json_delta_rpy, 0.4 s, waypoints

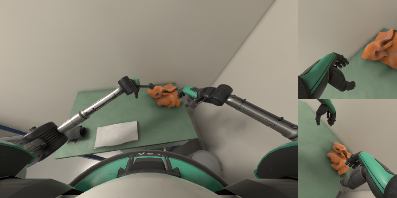R 414 -199 948, 8 4 -100, 90 42 9, 46, tips 15 16 124, 21 77 125, 4 78 125, -13 78 122, -28 80 109. L 496 74 933, 10 1 -100, -100 0 -10, 60, tips 15 -9 124, 21 -84 126, 4 -85 125, -12 -85 122, -27 -87 109. Base. Head 0 53. Camera 85 -3 1420, 59 0 -81, 0 -100 0

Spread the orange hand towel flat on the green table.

{"right": {"position": {"x": 40.0, "y": 10.0, "z": -10.0}, "rotation": {"roll": -0.1, "pitch": 0.1, "yaw": 0.1}, "grip": 0.37, "thumb": {"thumb_x": 0.0, "thumb_y": 6.0, "thumb_z": 0.0}, "index": {"index_x": 0.0, "index_y": -5.0, "index_z": 0.0}, "middle": {"middle_x": 0.0, "middle_y": -5.0, "middle_z": 0.0}, "ring": {"ring_x": 0.0, "ring_y": -5.0, "ring_z": 0.0}, "little": {"little_x": 0.0, "little_y": -5.0, "little_z": 0.0}}, "left": {"position": {"x": 10.0, "y": -10.0, "z": -5.0}, "rotation": {"roll": -0.1, "pitch": 0.0, "yaw": 0.0}, "grip": 0.45, "thumb": {"thumb_x": 0.0, "thumb_y": -11.0, "thumb_z": 0.0}, "index": {"index_x": 0.0, "index_y": 11.0, "index_z": 0.0}, "middle": {"middle_x": 0.0, "middle_y": 11.0, "middle_z": 0.0}, "ring": {"ring_x": 0.0, "ring_y": 11.0, "ring_z": 0.0}, "little": {"little_x": 0.0, "little_y": 12.0, "little_z": 0.0}}, "base": {"forward": -0.1, "left": 0.0, "turn_left": 0.0}, "head": {"pan": 0.0, "tilt": -0.1}}
